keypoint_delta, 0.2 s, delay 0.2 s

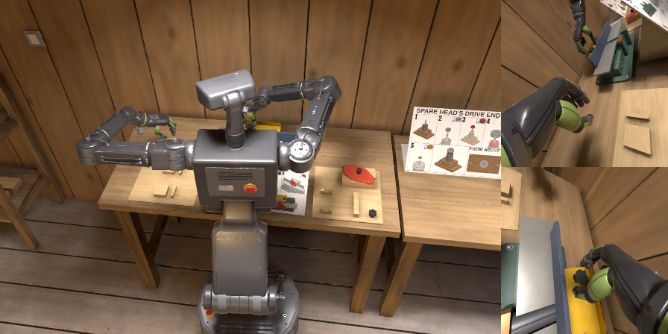R -55 1349 1583, 5 100 -4, -71 6 70, 47, tips 15 16 124, 23 78 126, 7 78 125, -10 40 65, -21 39 59. L -413 1334 1505, 23 97 12, -86 26 -43, 24, tips 15 -27 124, 21 -66 126, 5 -66 125, -13 -67 121, -27 -68 110. Base. Camera 1501, -2 72 70, 100 3 0

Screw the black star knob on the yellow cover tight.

R499499498523501535480501478t500500500i500501500m500500500r500500501l500500500 L501500500495501498503499502t500500500m500500500r500500500l500500500 B500500500
